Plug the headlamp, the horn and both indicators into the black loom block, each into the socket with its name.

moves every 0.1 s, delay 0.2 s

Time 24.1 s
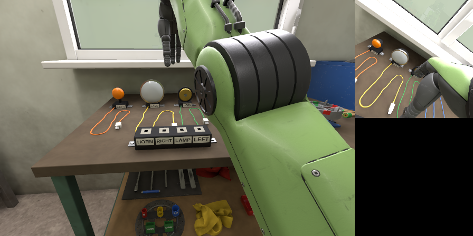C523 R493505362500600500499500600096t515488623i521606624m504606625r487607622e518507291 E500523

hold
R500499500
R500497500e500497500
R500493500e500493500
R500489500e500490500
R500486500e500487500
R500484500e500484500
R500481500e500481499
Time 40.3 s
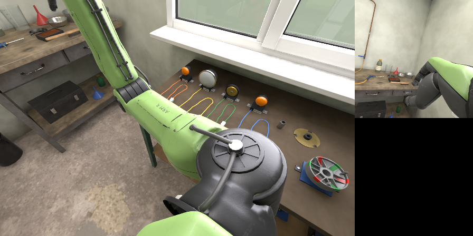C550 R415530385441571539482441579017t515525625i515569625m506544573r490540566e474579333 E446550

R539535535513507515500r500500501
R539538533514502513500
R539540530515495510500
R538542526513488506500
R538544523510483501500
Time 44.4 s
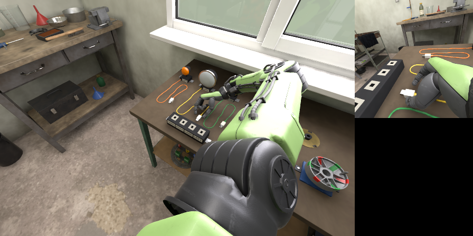C550 R528643375462574445418500557017t515524625i515570626m506544574r490540566e571563334 E446550

R500501500t499502500i499498500
Rt498505500i499495500
Rt499505500
R500501500500500499500t499506500i500493500
Rt499505500i500493500
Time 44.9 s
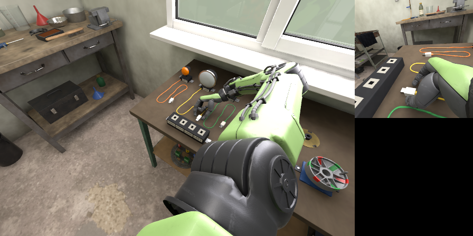C550 R527644374461575446418500558014t516526625i515568626m506544574r490540566e571564334 E446550

Rt499505500i501492500
Rt500505499i501491499
R501501500500500500500t499506499i501491499
Rt500506498i501492497r500500499
Rt500512496i502487495m500500497r500500497
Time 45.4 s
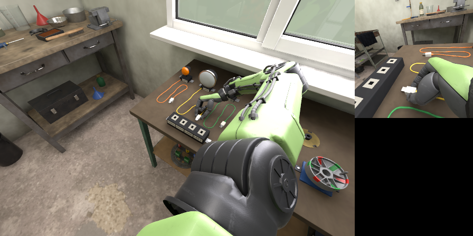C550 R527644375462575446418500558005t516532625i516561627m506544574r490540566e571564334 E446550

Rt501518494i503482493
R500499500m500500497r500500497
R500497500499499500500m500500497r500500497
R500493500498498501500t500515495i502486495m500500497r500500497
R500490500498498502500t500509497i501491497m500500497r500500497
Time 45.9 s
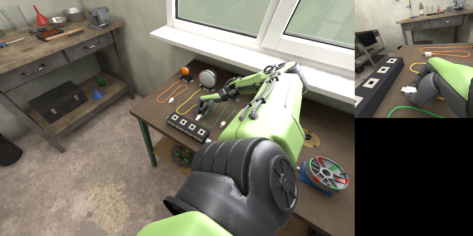C550 R527644374462575445418500557003t516533624i516559626m506544571r490540563e571563334 E446550

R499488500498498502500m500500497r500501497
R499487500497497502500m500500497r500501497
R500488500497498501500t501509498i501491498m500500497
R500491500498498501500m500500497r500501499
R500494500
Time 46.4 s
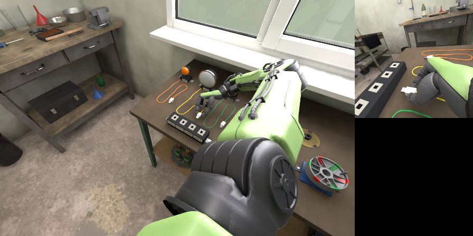C550 R527638374462571441416500554004t515532624i516559626m507544566r490541558e570562335 E446550

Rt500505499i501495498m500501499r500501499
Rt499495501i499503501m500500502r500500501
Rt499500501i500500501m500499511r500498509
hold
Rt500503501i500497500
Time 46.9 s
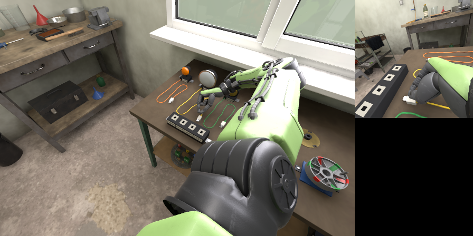C550 R527636375462570439415500553000t515538623i516553625m507544565r490542558e569562336 E446550

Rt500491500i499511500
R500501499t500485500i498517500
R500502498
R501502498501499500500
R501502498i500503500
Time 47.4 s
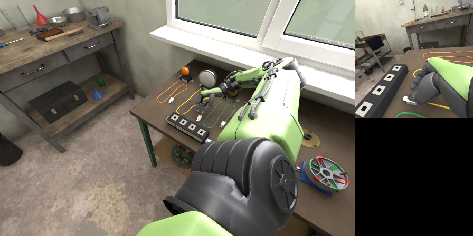C550 R527636374462570439415500553010t515528624i515565625m507543575r490540566e569562335 E446550

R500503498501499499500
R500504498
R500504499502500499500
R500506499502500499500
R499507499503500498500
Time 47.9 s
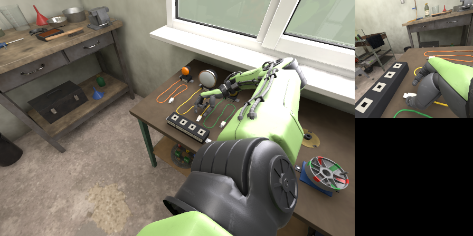C550 R528638373464571440414500552017t515524624i515570625m507543575r490540566e570562335 E446550

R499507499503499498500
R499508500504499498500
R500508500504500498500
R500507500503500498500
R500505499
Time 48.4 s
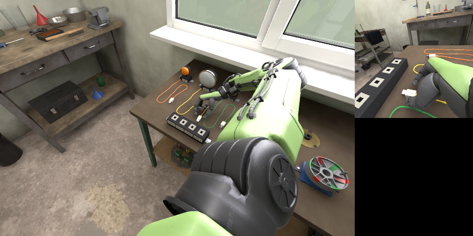C550 R527642373467576444414500551017t515524624i515570625m507543575r490540566e570562335 E446550

hold
hold
Rt500503500i500497500
Rt500505500i500495500
hold
Rt499504500i500494500
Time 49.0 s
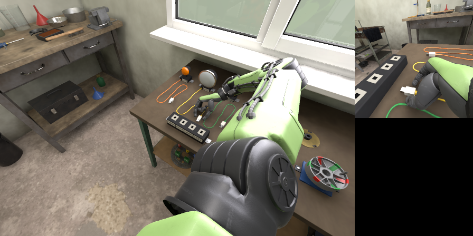C550 R528644373468578446414500551016t516525624i515569626m507543575r490540566e570562335 E446550

Rt499504500i500494500
R500501500i500494500
Rt499504500i500493499
Rt499504500i500493499
Rt499500499i500497499
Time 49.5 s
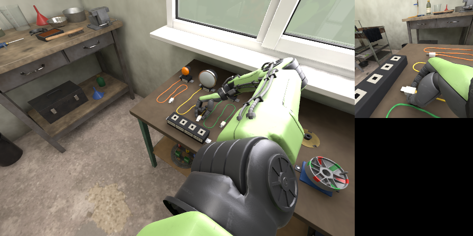C550 R528644374468578446414500551007t516531624i515562626m507543575r490540566e570562335 E446550

Rt500507498i501492498m500500499r500500499
Rt500513496i502486495m500500497r500500497
Rt501518494i503483493
Ri503484494m500500497r500500497
Ri503484494m500500497r500500497
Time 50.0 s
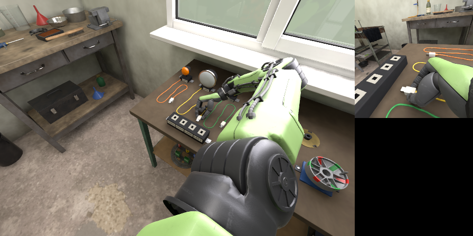C550 R528644373468578446414500551004t516532624i516559625m507543573r490540564e570562335 E446550

Rm500500497
Rm500500497r500500497
hold
Rm500500497r500501497
R500497500
R500491500m500500497r500501498e500491500
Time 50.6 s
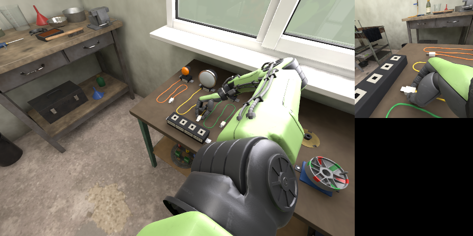C550 R528644373468578446414500551003t516533624i516559625m507544568r490541559e570562335 E446550

R499484500t500512497i501488496m500500497r500501499e500483500
R499478499t501507498i501492498m500501498r500501499e500479500
R500474498e499477501
R500473499e499477501
R500475499e499477501
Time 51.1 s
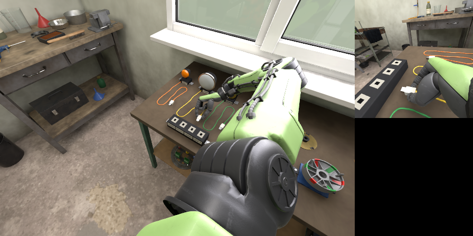C550 R528643374468577445414500551005t515532624i516560626m507544563r490542556e570560335 E446550

R500475499e499478501
R500476499e500478500
R500477499e500478500
R500477498e500478500
R500476498e500478500
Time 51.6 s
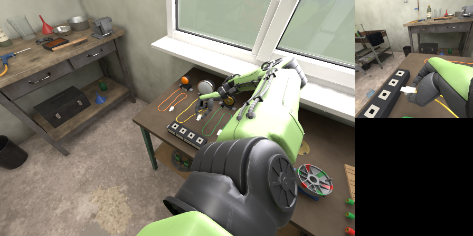C550 R528642374468577445414500550005t516532624i516560626m507545563r490543556e569560336 E446550

R500476498e500478500
R500477499e500478500
R500478499e500478500
R500481499e501479499
R500487499e501483499
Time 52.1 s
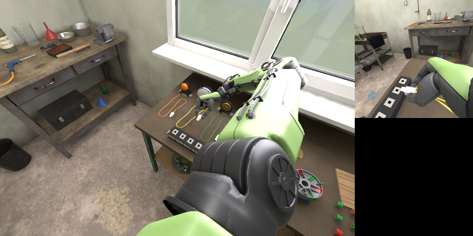C550 R528643374468577445414500550005t516532624i516560626m507545563r490543556e569560335 E446550

R499494499e500492500
hold
hold
hold
R500499500
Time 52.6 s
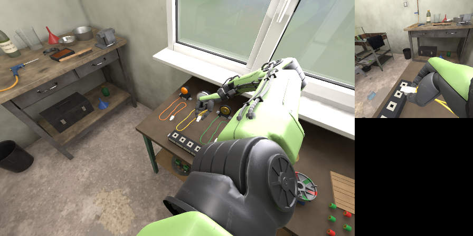C550 R527644373468577445414500551005t516532624i516560626m507545563r490543556e570562335 E446550

hold
R500500500501500500500t502509498i501491497r500500501
R500501499503498501500t502514496i502486495
R499502498506495502500t502517494i502483493
R498504496511491503500t502518494r500500499
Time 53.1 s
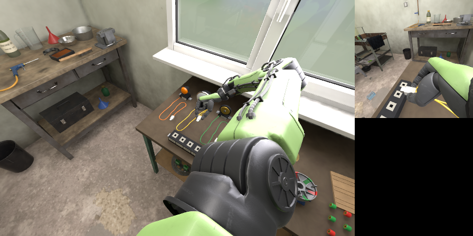C550 R528644373468578447413499550004t516532624i516559626m507545563r490543557e570562335 E446550

R497505495515488504500i503483494
R497506495517486505500r500501499
R496507495519484506500
R496508494520483507500
R496507494520483507500
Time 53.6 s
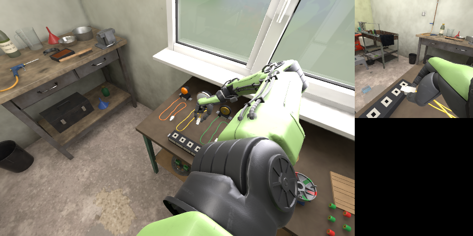C550 R526648372472588463405480526004t516533624i516559626m507545563r490543556e571563334 E446550

R496506493520483507500
R495506492520483507500
R495506491520483508500
R496506489520483508500
R496505488519483509500
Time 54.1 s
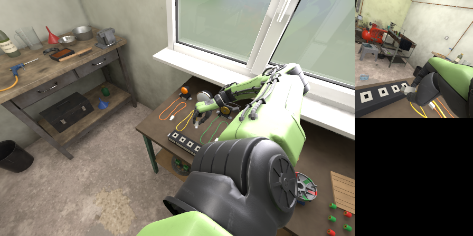C550 R524651369466593488408465484004t516533624i516559626m507545563r490543556e572565333 E446550

R496504487519483510500
R496504485519483511500
R496504484519484511500
R496505483520485511500
R496507482521486511500
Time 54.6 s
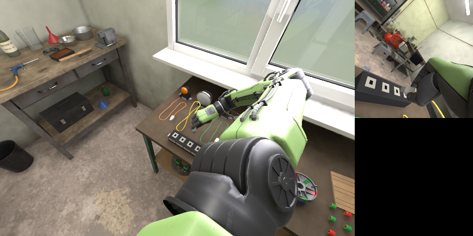C550 R521654362450586508426462444004t516533624i516559626m507545563r490543556e575567330 E446550

R497510482522488511500
R497513482523491510500
R497514484522494508500
R498514487519496505500
R499511490515498503500
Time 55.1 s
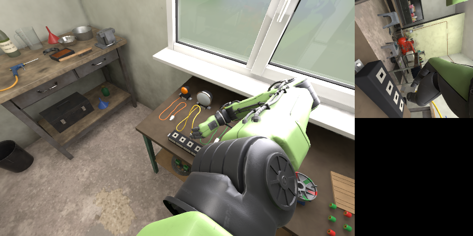C550 R518659354431567528446478419004t516533624i516559626m507545563r490543556e579571325 E446550

R499508493511499502500
R499505496506499501500
hold
R500500500500500499500
R500500500
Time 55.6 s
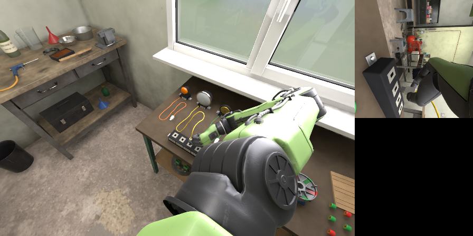C550 R518663351428559537449491415004t516533624i516559626m507545563r490543556e582574321 E446550

hold
R500503499503501500500
R499506498506502500500
R499506497505502500500t501517494i503482493m500500499
R500505498503502500500
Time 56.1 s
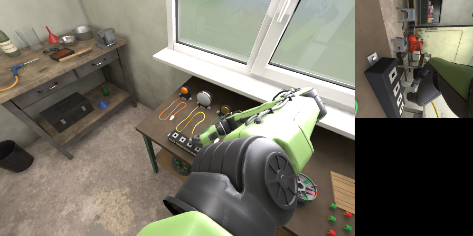C550 R518664350429558540447495415004t516533624i516559626m507545563r490543556e582575320 E446550

R499504499501502499500
R499504500501502499500
R501504501501502499500
R502504502501502499500
R502503502501502499500
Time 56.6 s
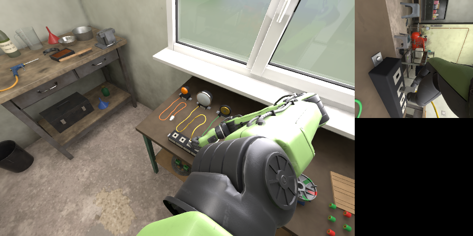C550 R518667350431557545444498417004t516533624i516559626m507545563r490543556e584577318 E446550

R502504502501502498500t501518494i503481492
R501505502501502498500t501522492i504477490
R501505501t502525490i505473488
R501504501500501499500t502528488i505470485
Rt503531486i504466482
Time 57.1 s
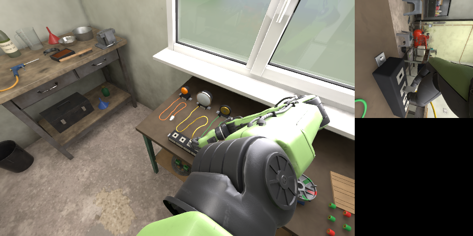C550 R518668351433557548442500419003t516534624i518560626m507545562r490543556e584577317 E446550

Rt505534484i507464480
hold
Rt504529487i506468484
R501501501t501513496i502486495
R500501501t500499500i500501500
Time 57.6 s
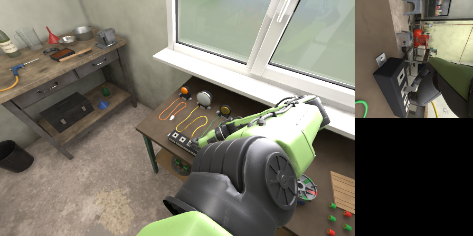C550 R518668351434558548442500419003t515534624i516560626m507545562r490543556e584577317 E446550

R500500500500500500500t500498500i500502500
R500499499t501497500i500502500
R499496499499498501500t501496500i500503500
R498492499498496502500t500495500i499505499m500499504r500498504
R498490501498496503500i500504499r500497506
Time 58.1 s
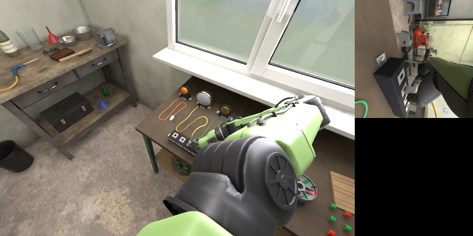C550 R518668350433558547443500418008t515530624i515563626m507545562r490543556e584577317 E446550

R499489502498496503500t499503500i500496500m499499511r500497510
R499492501498497502500t500505500i500496500r500499507
Ri500496500
Rt500504500i500495500
Rt500503500
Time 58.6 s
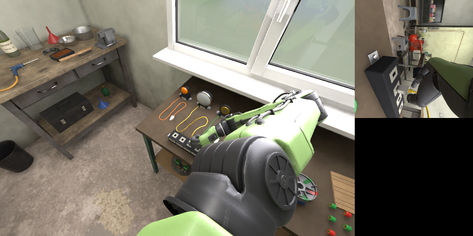C550 R517664350428556540448494415006t515532624i515563625m506543574r490540566e582575320 E446550

Rt500503500i501495500
R500500500t500503500i501494500
Rt500504500i501495500
R500500500t500504500i500494500
Rt500502500i500496499
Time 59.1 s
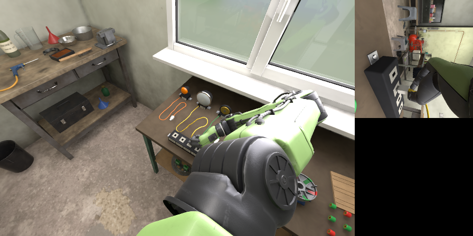C550 R517664350428556540448494415000t515536624i516556626m506543574r490540566e582575320 E446550

R501501501501500500500t501507497i501491496m500500498r500500498
R501501501501501499500t502513495i502487494m500500497r500500497
R500502501t502516495i503484494m500500497r500500497
R500503501501501499500m500500497r500500497
R501504501501502499500m500500497r500500497
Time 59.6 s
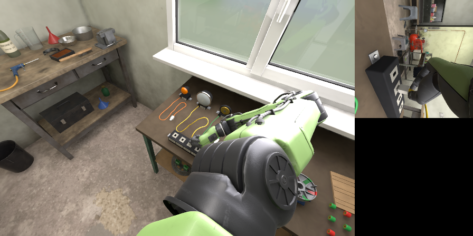C550 R517664351429557542447496415000t514537624i516554625m506543572r490540563e583575320 E446550

R502505502501503498500m500500497r500500497
R503506503501503498500m500500497r500500497
R504507504501503498500
R505508504501503498500i503482493m500500497r500501497
R504506504
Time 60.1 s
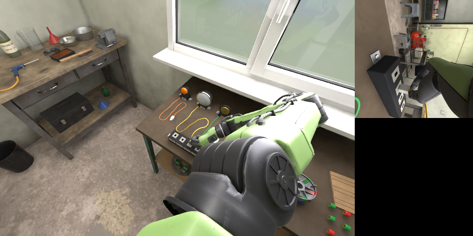C550 R518666352431557545444498417000t514539624i516556626m506543567r490540559e583577319 E446550

Rm500500497
Rm500501498r500501499
hold
hold
hold
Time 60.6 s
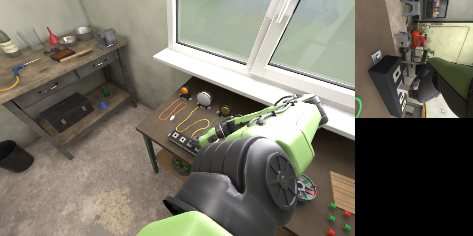C550 R518666352431556546443498418000t514540624i517557627m506544563r490542556e584577319 E446550

R503503502500499499500t502512496i501482493m500501500r500501500
R501500500499498500500t502504498i501491496m500500503r500500503
R501498499498497501500t501492500i500505499m500499504r500499505
R502495498498496501500t501486500i499512499m500499506r500497507
R506490495496495502500t500486500i498513499r500498507
R508485494492494503500t500492501i499509500
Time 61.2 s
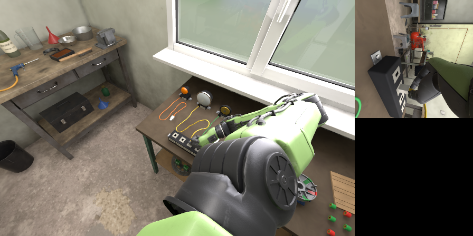C550 R518665350429557542446496416001t515536624i516558626m506544567r490542560e583575319 E446550

R511479496486493503500i500503500m500500502
R512474498481493502500m500500502
R509472503476496499500m500500502
R507472508473499495500m500500502
R507476511473502492500m500500502
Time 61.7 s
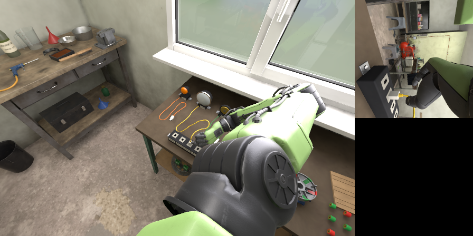C550 R523655348423561519456473414017t515524625i515569625m506544571r490540566e579570325 E446550

R509482512475505489500m500500502
R512489512477508487500
R516494512478510485500
R518499511480512484500
R518502511481514484500
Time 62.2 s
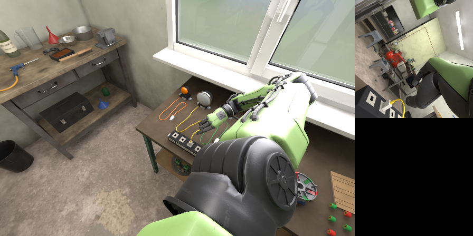C550 R529646353437578492442447439017t515525625i515569625m506543574r490540566e576568329 E446550

R520505510482516484500
R521506510483517484500
R521507510483518485500
R520506510483519486500
R520505510483520487500
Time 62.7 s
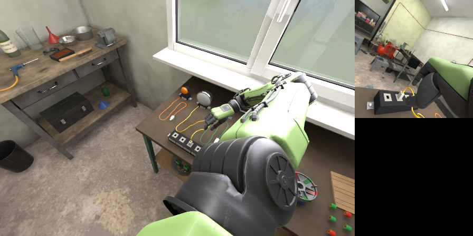C550 R540648359458588478414454477017t515525625i515569625m506543574r490540566e577568328 E446550

R519504509483520488500
R518503509483520489500
R517502510483521490500
R516501510483522491500
R515500509484521492500
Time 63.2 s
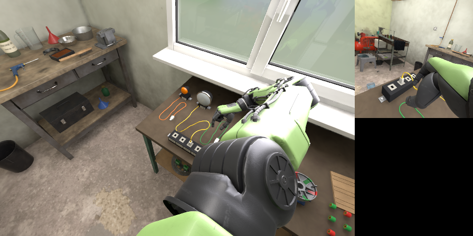C550 R551650364467587463406475524017t515525625i515569625m506543574r490540566e578570327 E446550

R513500508486519494500
R511499507488516495500
R508499505491512497500
R505499504494508498500
R502500502497505499500
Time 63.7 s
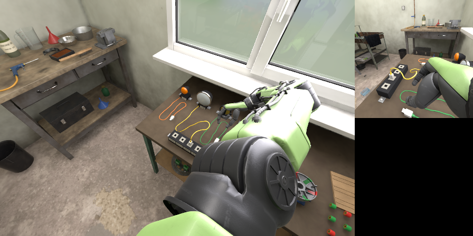C550 R558650368462579452419497559017t515525625i515569625m506543574r490540566e579571325 E446550

hold
R500500500
hold
hold
hold
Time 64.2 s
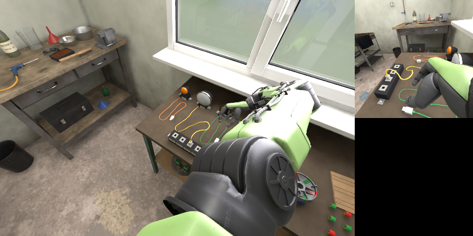C550 R559650369460578451423500564017t515525625i515569625m506543574r490540566e579571325 E446550

R499503500e500503500
R500510500e500510500
R500518500e500518500
R500525500e501522499
R500529500e501524499
R501526500e501523499
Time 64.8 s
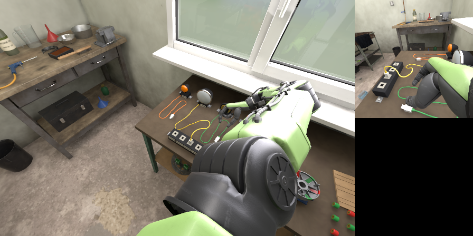C550 R559651368460578452423500564017t515525625i515569625m506543574r490540566e579571325 E446550

R501523501e500522500
R500523501e500522500
R500523501e500522500
R500522501e500521500
R500518501e499520502
